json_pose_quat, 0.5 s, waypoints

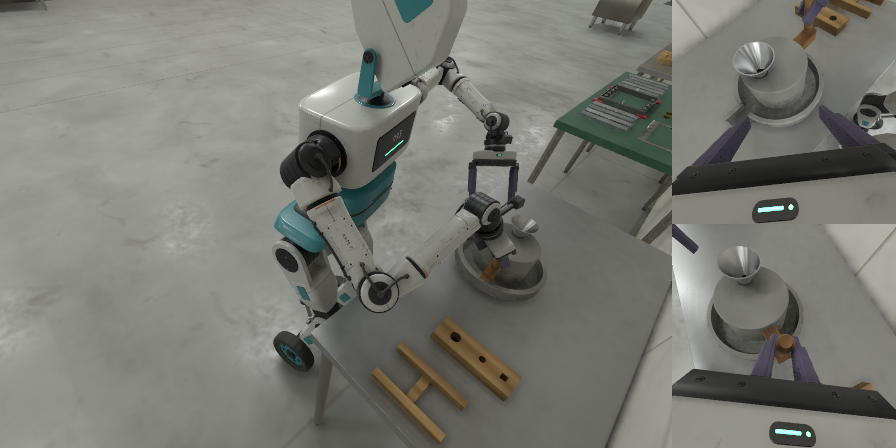R 507 60 907, 39 44 -81, 75 -66 0, 26. L 409 309 903, 40 -47 -79, -76 -64 0, 128. Base. Camera 435 -739 1599, -36 62 -69, 82 57 8
{"right": {"position": [0.507, 0.060, 0.907], "rotation": [0.125, -0.868, -0.390, -0.282], "gripper": 0.026}, "left": {"position": [0.409, 0.309, 0.903], "rotation": [0.137, 0.858, -0.398, 0.294], "gripper": 0.128}, "base": [0.000, 0.000, 0.000]}

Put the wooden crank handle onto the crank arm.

{"right": {"position": [0.507, 0.060, 0.893], "gripper": 0.000}}
